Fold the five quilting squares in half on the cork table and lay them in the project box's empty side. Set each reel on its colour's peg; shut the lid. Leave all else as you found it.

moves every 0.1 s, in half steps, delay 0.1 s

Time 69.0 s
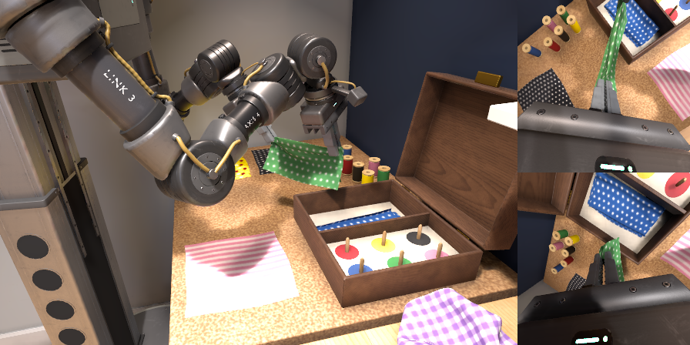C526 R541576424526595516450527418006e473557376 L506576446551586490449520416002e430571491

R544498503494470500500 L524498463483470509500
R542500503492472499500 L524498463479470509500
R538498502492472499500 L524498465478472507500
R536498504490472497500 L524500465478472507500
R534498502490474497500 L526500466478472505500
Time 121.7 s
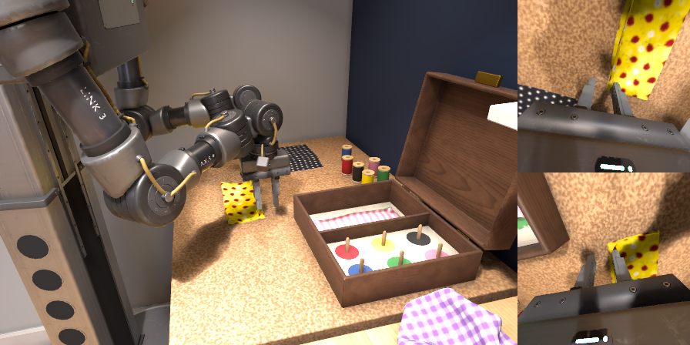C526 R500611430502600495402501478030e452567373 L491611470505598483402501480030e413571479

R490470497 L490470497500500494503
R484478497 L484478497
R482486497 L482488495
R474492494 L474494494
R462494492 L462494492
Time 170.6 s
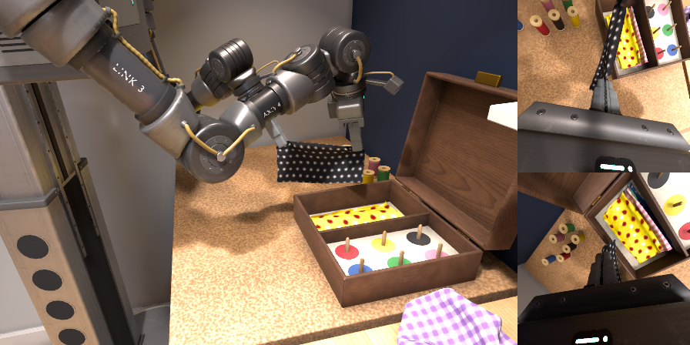C526 R551575427521596515478520405002e477553385 L512575436548586486478497403002e436570485

R538498500490472499500 L533498460480474505500
R538500500490472499500 L533500458480472505500
R536504498490472499500 L535504458478472505500
R532514498490474499500 L535514460478474505500
R530520496490474499500 L532522462478476503500
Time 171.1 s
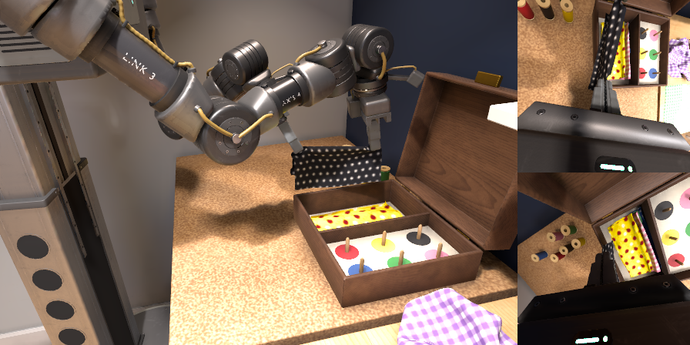C526 R561576427518598512503511401002e485545388 L520576426548586481503477403002e445567481

R524524498492478497500 L528524464480480503500
R520522497494480498500 L522524469482482503500
R512518499496486498500 L515516479488488501500
R508512497498492500500 L509512487492492499500
R504506498
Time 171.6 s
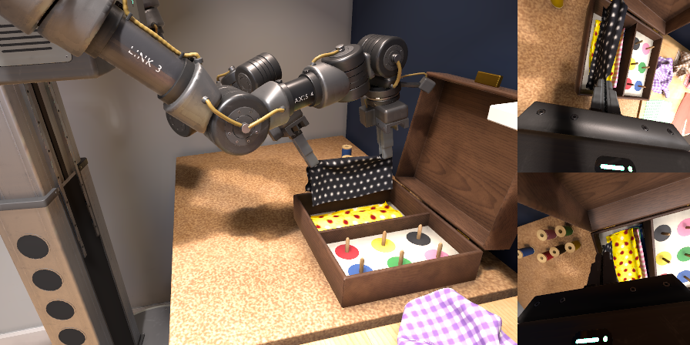C526 R566581426518598509519505402002e488543389 L526581419550584477518464408002e450566482

R502502500500498500500 L502502498
hold
R500498500
hold
hold
hold
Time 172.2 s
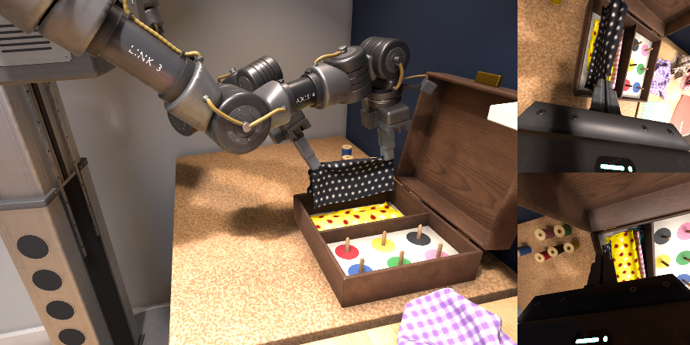C526 R567581426518598509520505402002e488543389 L527581418550583476519463409002e450566483

R500504500 L500502500
R500508502498500500500 L500506502
R500514506496500500500 L500514506504500502500
R499520508496500498500 L499522508506500502500
R499528508496500498500 L500530506506500502500
R500536504496500500500 L500536504506500500500
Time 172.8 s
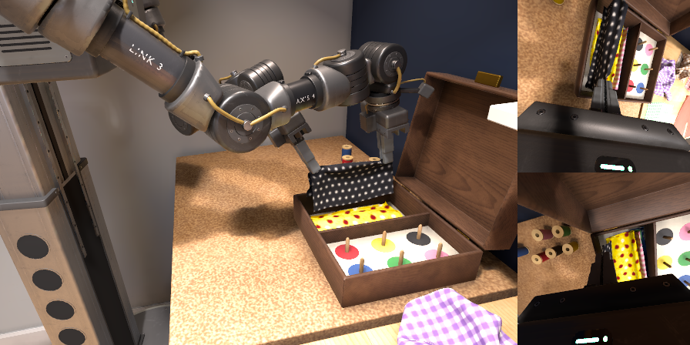C526 R567584427518598507520503402002e488542389 L527585419549584478519465408002e450566484

R502538496498500502500 L502538498506500500500
R505536488502500502500 L505536490506500500500
R507532480504500502500 L507532480
R506530472504500502500 L506530472
R506524468 L506524466500502502500
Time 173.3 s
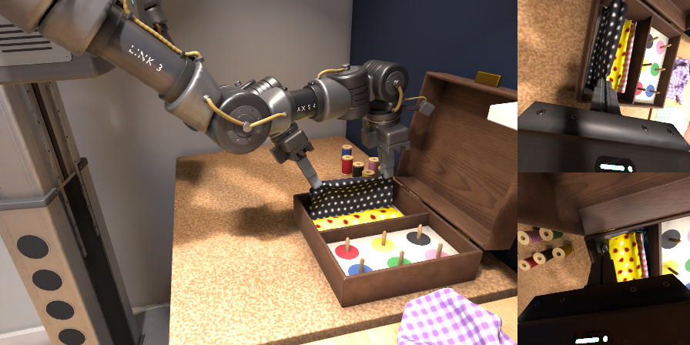C526 R568593425517598507520504402002e488543388 L528594416549585482519469407002e456564487

R506522466502500500500 L506522466500502504500
R508520466502500500500 L506520466
R506522464 L506520466500500504500
R506522466 L506520466500502504500
R506524468 L506522466500502506500
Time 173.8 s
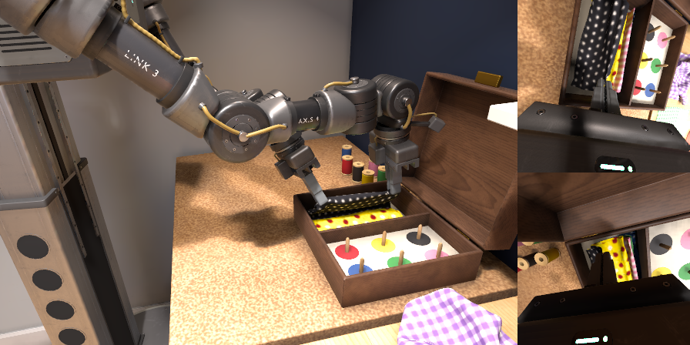C526 R570598417516598509520505402002e488544385 L529599409546587482519470407002e459562482

R506526470 L506526472502502506500
R506530474 L504528476
R503528482 L503528482502500504500
R503524490 L501524488502500504500
R500518494 L503518492
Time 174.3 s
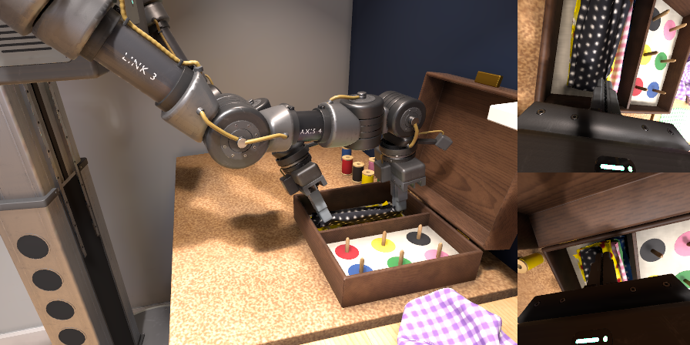C526 R571605411516598509520505402002e488545382 L531605403542589482520472406002e461561475

R500512496 L500512496
L500506498
hold
hold
R500500500
R500500500500500500508 L500500500500500500508
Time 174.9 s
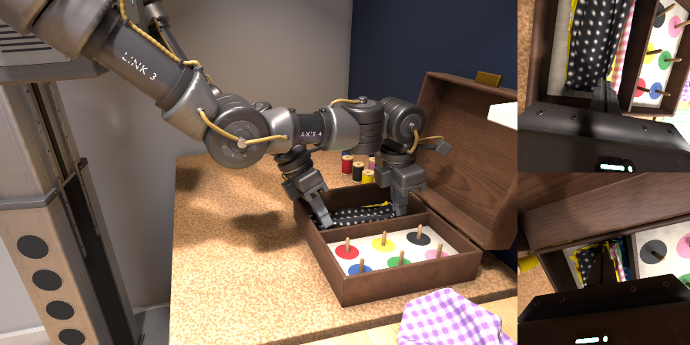C526 R571607410516598509520505402002e488545381 L531607402542589482520472406002e461560474

hold
hold
hold
R500500500500500500506 L498500500500500500506
L498500502e506496504
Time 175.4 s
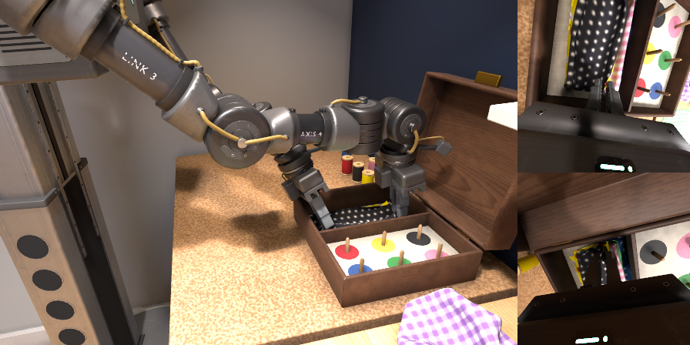C526 R571607410516598509520505402015e488545381 L531607402542589482520472406015e461560474

R500498502 L498498502
R500492502 L500490502500500498500
R498482502 L500484500498500496500
R498472500 L500472500496500494500
R498464500500500500506 L500464502494498494506
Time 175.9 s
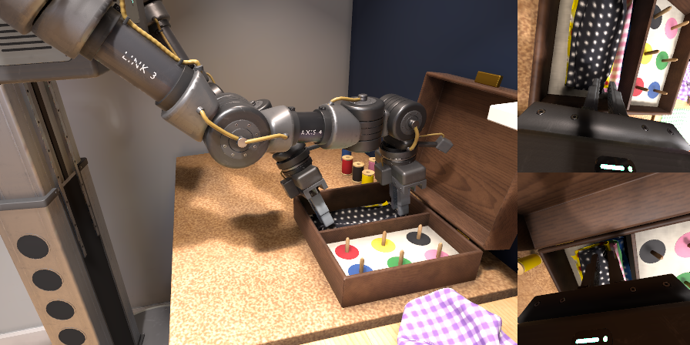C526 R571605411516598509520505402016e488545381 L531605402543588482519471406016e462560475

R500456504 L498454504495498492500
R500458506500500500507 L498458506495498492507
R498470506 L498472506
R496482504 L496484508
R494484504 L491484509
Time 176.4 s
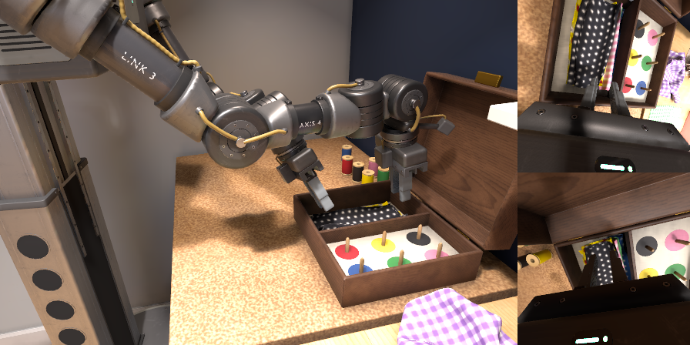C526 R570596412516598509520505402023e488545382 L530596404548585479519467408023e461561479

R494478506500500498505 L487476513500498498505
R491470509500500496500 L485470519
R489468509500500496500 L483468521500498496500
R490470507 L485472519
R492478505500500498500 L487476513
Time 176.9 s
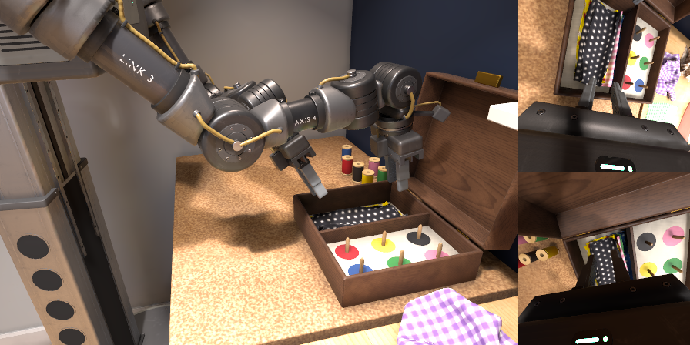C526 R568590413519598509520505402028e486547382 L526590408550584479519466408028e460562483

R496484504 L493484510
R496492502500500498503 L496492506500500500503
hold
hold
hold
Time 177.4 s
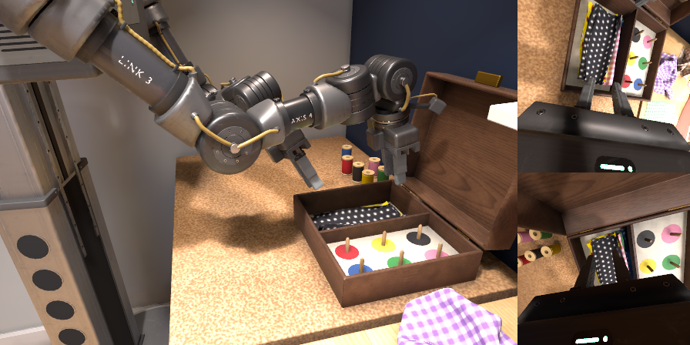C526 R567588414520598509520505402031e485548382 L525588409550584479519466408031e459562484

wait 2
R498498500 L496500506500502500500
R496498500 L489500513502504500500
R492498497500500498500 L478502525506508500500
R486498495500500496503 L468502536508512501500
R482496493498500494500 L457504549510516503500
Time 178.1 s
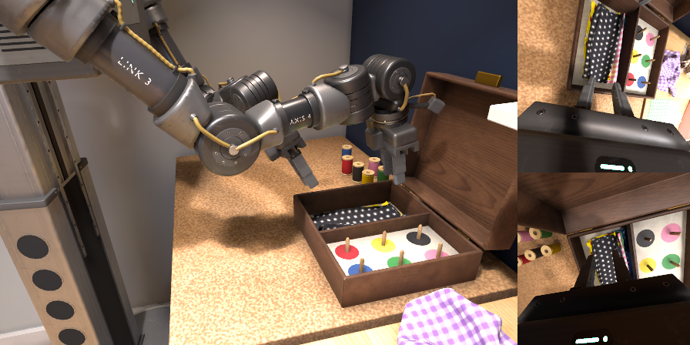C526 R567587414521597509520505402031e484548382 L523588412549585480516468406031e456563486

R478496493498500494504 L446506561512520505500
R478496493498498494500 L442508564514524505500
R478498493498498494500 L440510566516526503500
R480496493498498494500 L442512564516528503500
R480498493500500494504 L442514564516530505500
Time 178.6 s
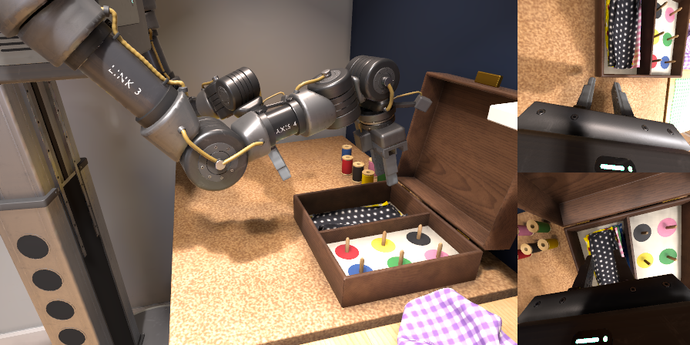C526 R562586412526596508521502402035e479553379 L510590427543588480498478402031e438569489

R482498493500500494500 L442514564514532505500
R482500493500498494500 L440516564514532505500e391502453
R484498495499498492500 L440518562516532505500
R486502495500498494503 L442520560516534507500
R488502495500500494500 L446522557516536507500
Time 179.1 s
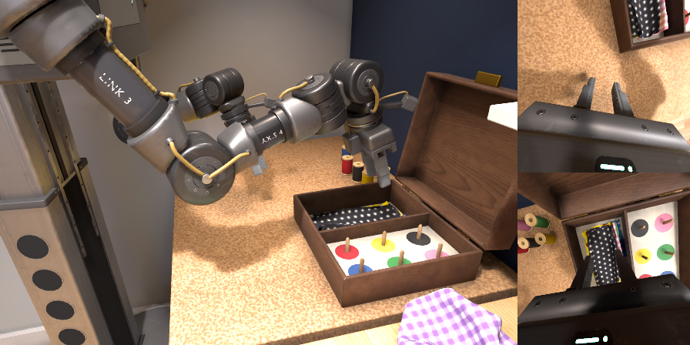C526 R557586410531595508522501403042e473558374 L494594444533592480470490405031e408570478

R488500495500498494500 L449524553516536507500
R488500495 L453524549516534507500
R492498495500498494500 L455522547514532507500
R494500496 L461520542512528507500
R494502498500500496500 L470518532512524505500
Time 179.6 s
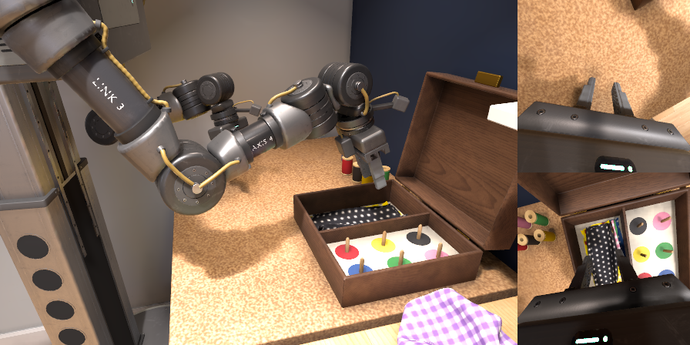C526 R555586409535593509524500403042e470560372 L483599454523596482447497415031e398568472

L481512521508518503500
R498500500 L487508513506512502500
L494504506
hold
L500500500
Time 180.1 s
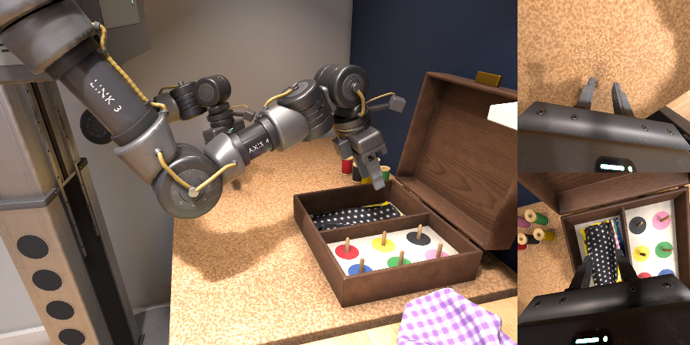C526 R554586409536593509523500403042e469561371 L480601458519597485438500422031e395567472

hold
hold
hold
Le501504520
hold
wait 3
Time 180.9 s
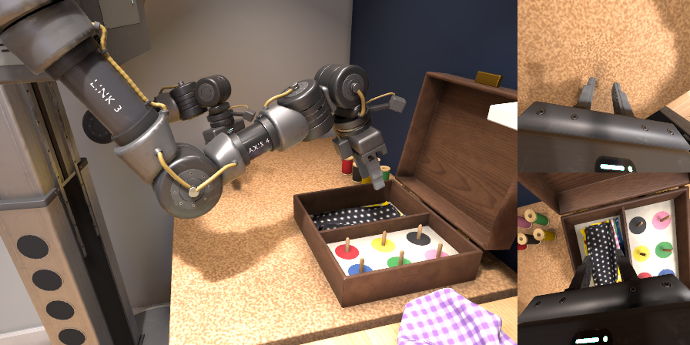C526 R554586409536593509523500403042e469561371 L480601458519597485438500422031e395567475

hold
B500500507
B500500519
B500500535
R500500504 B500500549
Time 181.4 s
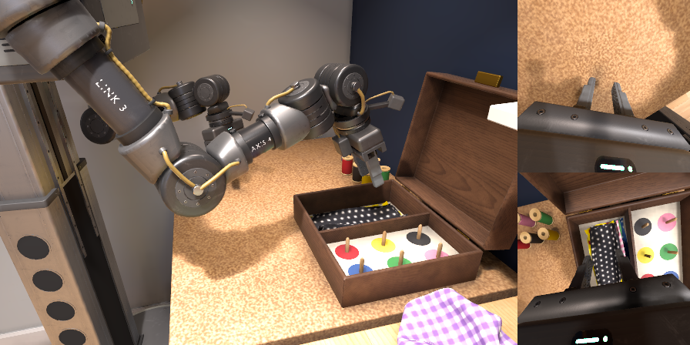C526 R555586414536593510527500404042e470561372 L478601461519597486441500420031e394567474

L498500504 B500500560
B500500569
R500498502 B500500574
B500500577
B500500575
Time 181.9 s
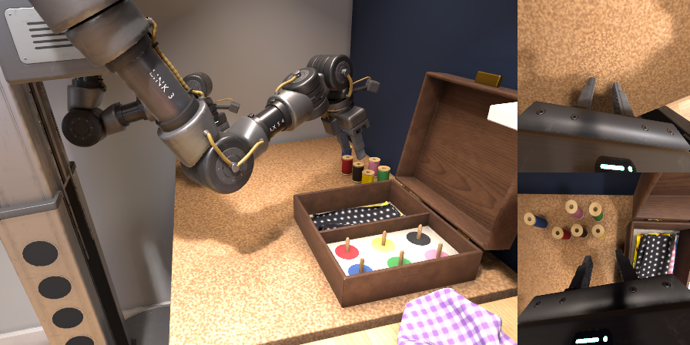C526 R552586454532593519551500414042e481561392 L466601479522597491464500407031e380567469

R500500500 B500500571
B500500563
B500500553
R501500498 B500500540
R502500497 B500500526
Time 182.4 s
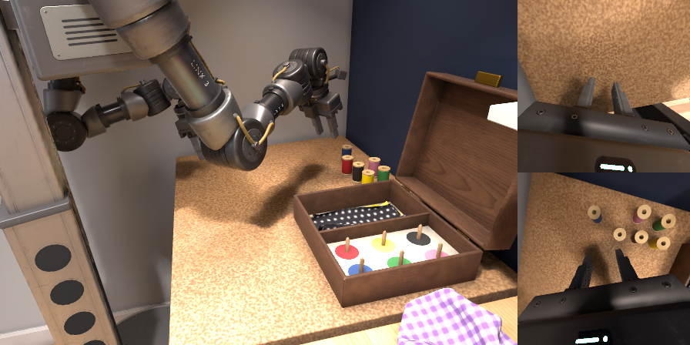C526 R542586484527593525568500427042e486560409 L452601490524597496484500401031e371567462

L503500499 B500500512
R501500496
hold
hold
hold
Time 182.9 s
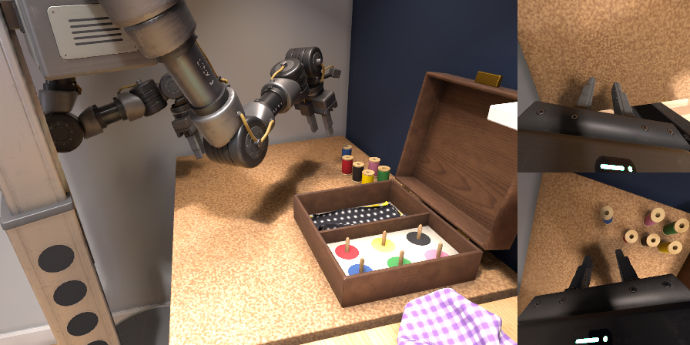C526 R541586486527593526569500428042e486561410 L451601491524597497486500401031e370567462

hold
R504500501
R511502502
R522504507500502500500
R528506512500504500500
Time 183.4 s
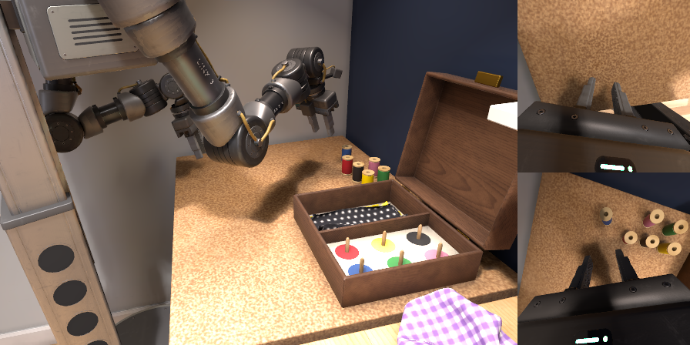C526 R542586487527593526569500428042e487560411 L451601491524597497486500401031e370567462

R540512515
R547518520500504500500
R552524523500504500500
R549530524
R546534524501502498500
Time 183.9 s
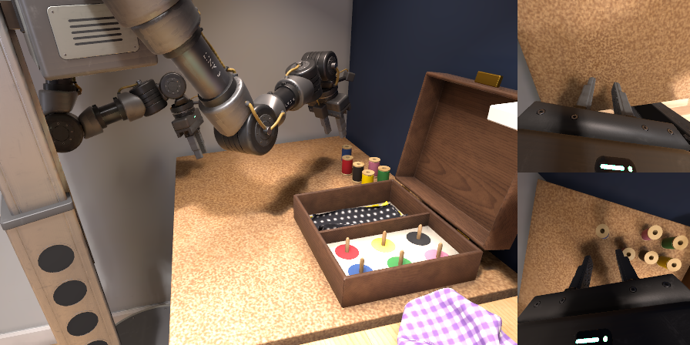C526 R552591491527593525567500426042e491556416 L451601491524597497486500401031e370567462

R539534524
R530532523
R522530517
R512522511
R506514506
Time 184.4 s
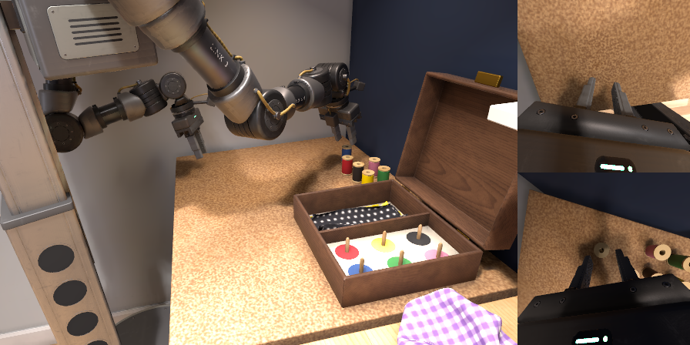C526 R560599496528593525567500425042e496551421 L451601491524597497486500401031e370567462

R502506504
hold
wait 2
R500502500
R502506501
R502512504
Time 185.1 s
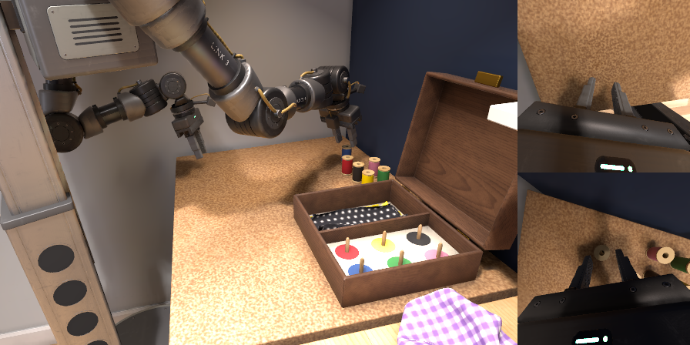C526 R561600497528593525567500425042e497550422 L451601491524597497486500401031e370567462

R506518506
R504524508
R506528506
R506526506
R506522506
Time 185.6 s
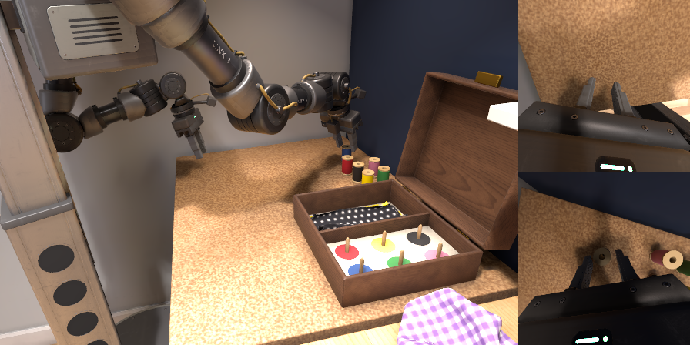C526 R562605498528593525567500425042e498548424 L451601491524597497486500401031e370567462

R502514504
R502510501
hold
R500502500
hold
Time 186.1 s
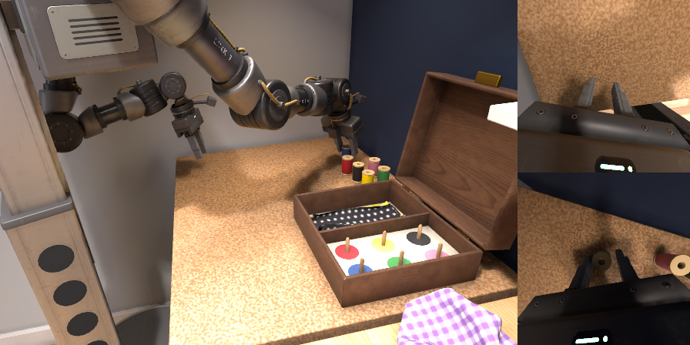C526 R563608499528593525567500425042e499547425 L451601491524597497486500401031e370567462

R500500500500500500460
R500500500500500500460
R500500500500500500460
R498500499499500502471
hold
hold
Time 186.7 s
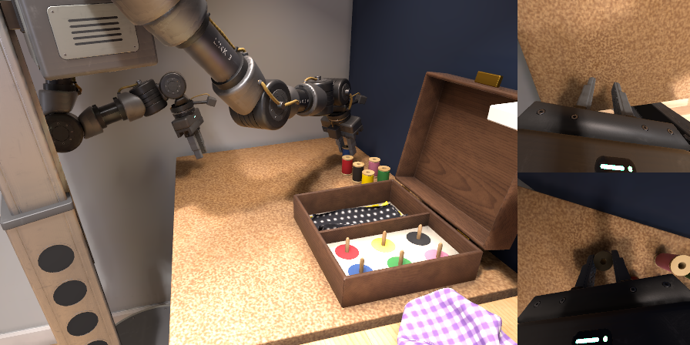C526 R563608499528593525567500425029e499547425 L451601491524597497486500401031e370567462

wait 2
R500492500
R500482500
R498462499
R493448496500502500500
R482432483500506500500
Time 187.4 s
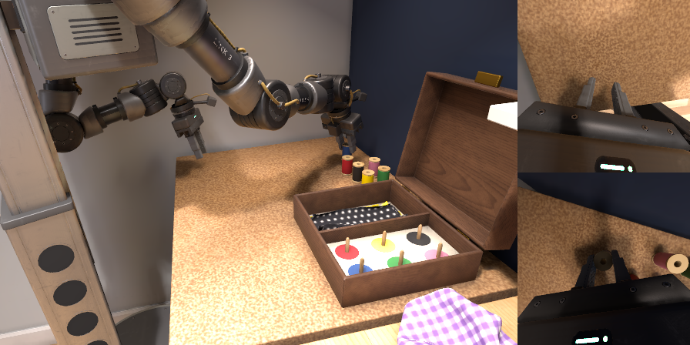C526 R563605499528593525567500425029e499547425 L451601491524597497486500401031e370567462

R471428468500510500500
R460434449500514500500
R456446434500518500500
R454462421500520500500
R459474414500520500500
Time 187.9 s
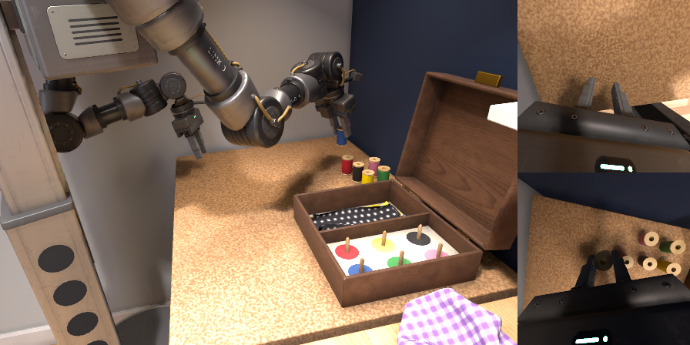C526 R555589490530593523560500420029e494555416 L451601491524597496486500401031e370567462

R463484408497520501500
R467488405497518501500
R471492403499518502500
R474494403500516500500
R478494401500518500500
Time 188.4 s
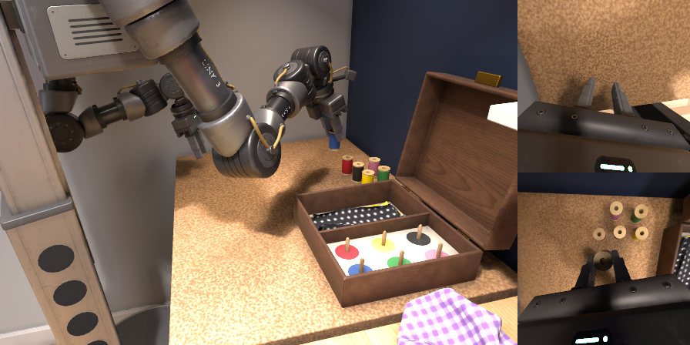C526 R547585469533593518547500412029e492562397 L451601491524597496486500401031e370567462

R482494401500516500500
R485496401499516502500
R486498399499516502500
R487498402498516499500
R486498399498516499500
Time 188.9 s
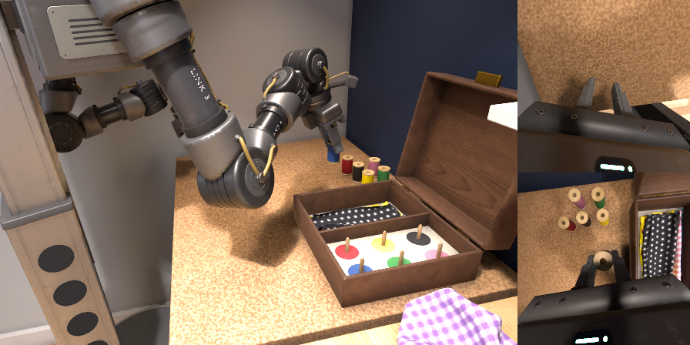C526 R542583445535593513534501406029e487566378 L451601491524597497486500401031e370567462

R489498398498518499500
R491500400500518500500
R492500401500518500500
R492500401499518502500
R492500401499518502500
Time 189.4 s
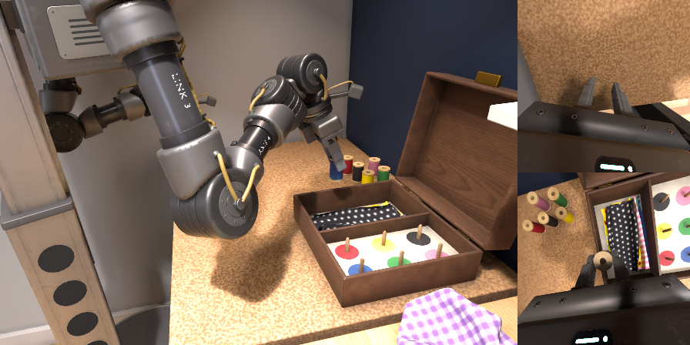C526 R539583421537593508521500402029e480566359 L451601491524597497486500401031e370567462

R494500402498518499500
R495502400498520499500
R498502400498520499500
R500502401500518500500
R502502400500518500500
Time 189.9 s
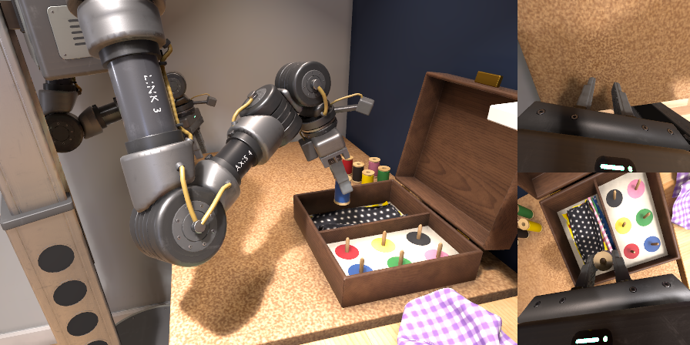C526 R538583397537593502506500400029e470564345 L451601491524597497486500401031e370567462

R505502400498516499500
R507502404498516499500
R509506415497514501500
R509508429499512502500
R506508451
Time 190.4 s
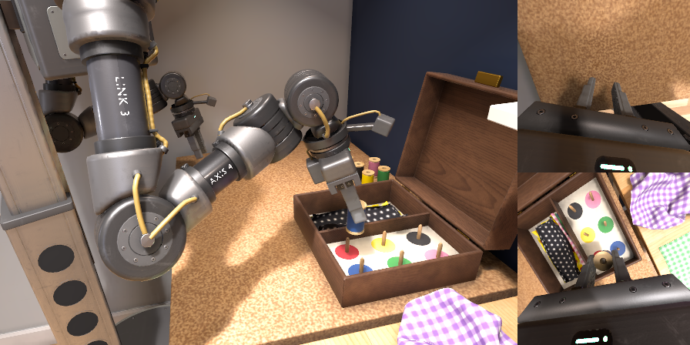C526 R539584374537593498492500400029e460563341 L451601491524597497486500401031e370567462

R504506469500504500500
R503502485498502499500
hold
hold
hold
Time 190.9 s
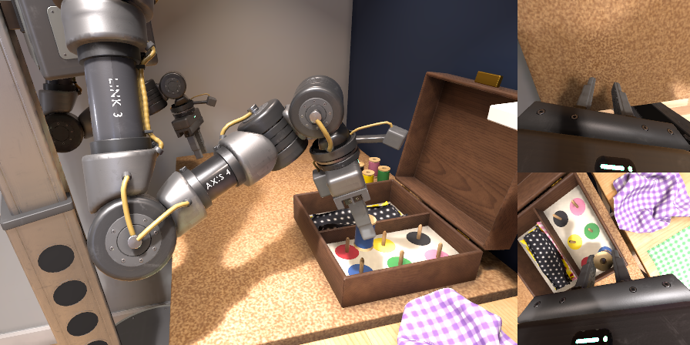C526 R540585366537593496489500401029e458564342 L451601491524597497486500401031e370567462

hold
hold
R501500503
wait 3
R499500502
R499504502501500498500
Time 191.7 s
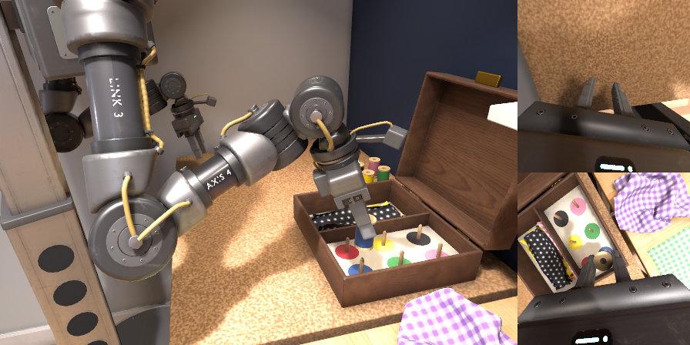C526 R540585367537593496489500401029e458564342 L451601491524597497486500401031e370567462

R498508503499500497500
R498512503499500494500
R498516506499500494500
R498520506501500496500
R499522504499500497500
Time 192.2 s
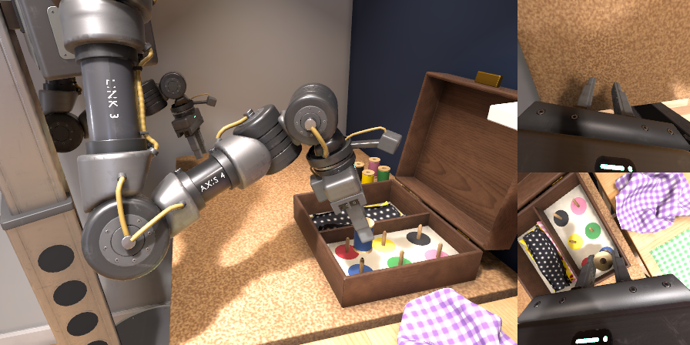C526 R540588368540591495489500401029e455564343 L451601491524597497486500401031e370567462

R499522502
R500524500
R500524500
R500524500
R500522500
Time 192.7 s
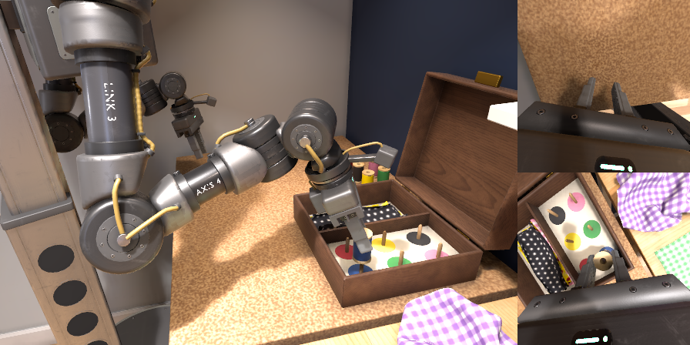C526 R540594368541591495489499401029e451567349 L451601491524597497486500401031e370567462

R499524502
R498522503
R498520503
R498516503
R498512503
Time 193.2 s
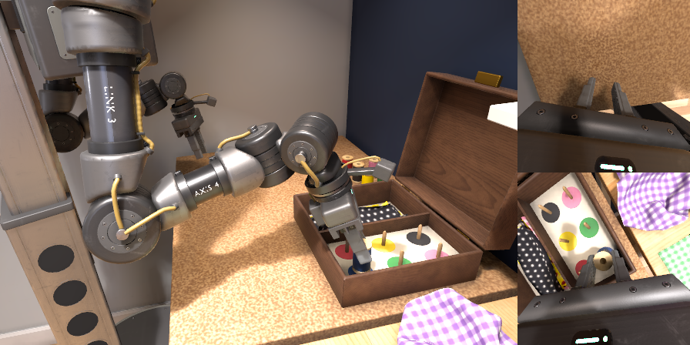C526 R540599368542591495489499401029e448569358 L451601491524597497486500401031e370567462

R498508503
hold
hold
hold
R498504503
R498506503
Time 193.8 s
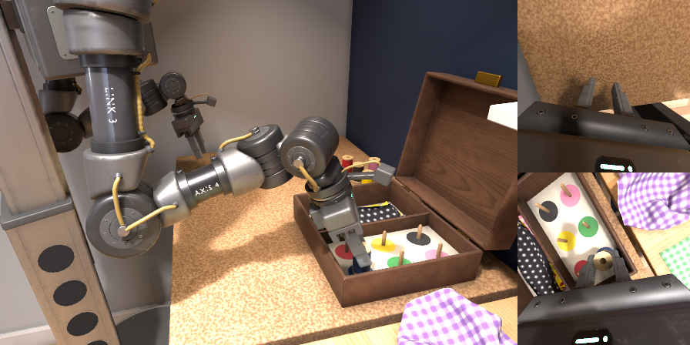C526 R540600368541591495489499401029e448569361 L451601491524597497486500401031e370567462

hold
hold
hold
R498504503502500501510
R498504503502500501508
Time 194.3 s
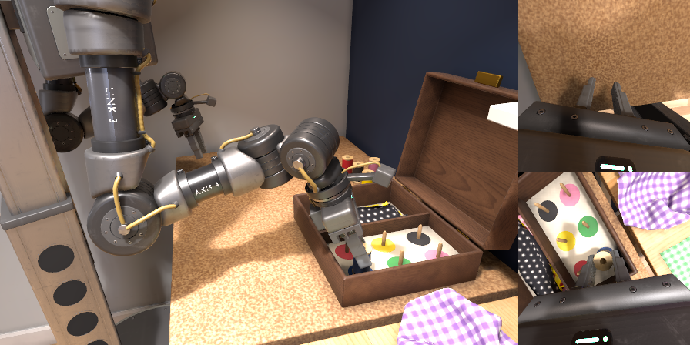C526 R540600368541591495489499401029e447570362 L451601491524597497486500401031e370567462

hold
R499500502
R500496500
R500492500
R500482500e511492452
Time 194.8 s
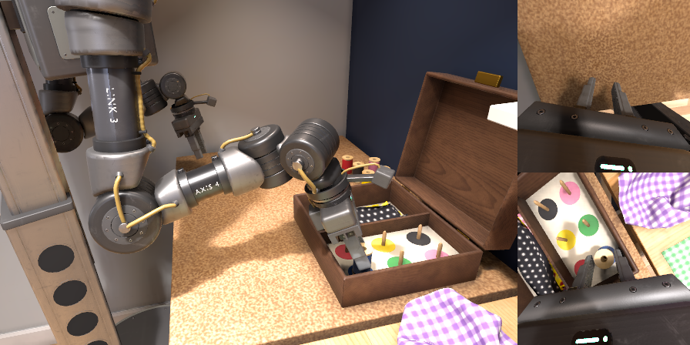C526 R540600368541591495489500401037e447570363 L451601491524597497486500401031e370567462

R500472500e518486430
R501464498500500500503
R500462500
R499466502
R499474502
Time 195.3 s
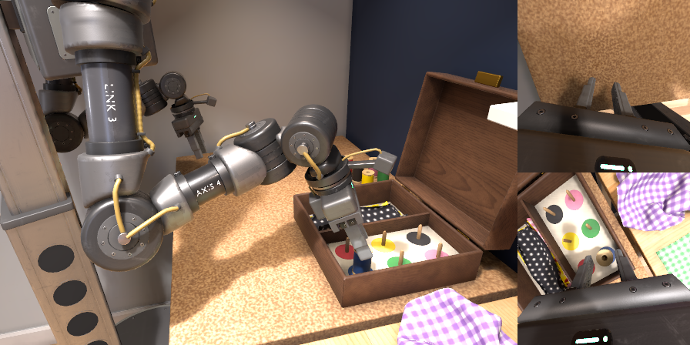C526 R540594368541591495489500401040e451567349 L451601491524597497486500401031e370567462

R499486502
R500494500
hold
hold
hold
R499496509500498500500
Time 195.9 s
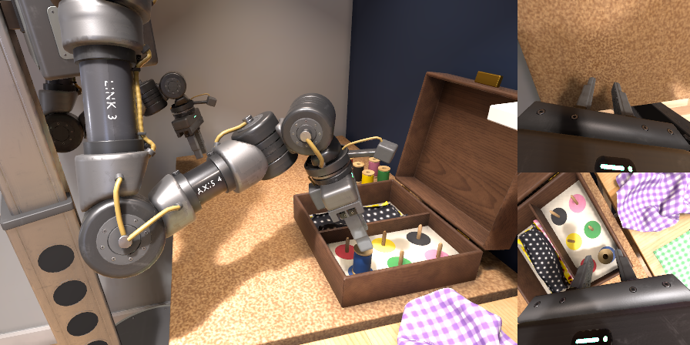C526 R540591368541591495489500401040e453565345 L451601491524597497486500401031e370567462

R498490521500496500503
R498482539500492500500
R496478560499486502500
R496482584501482503500
R495492603501480503500
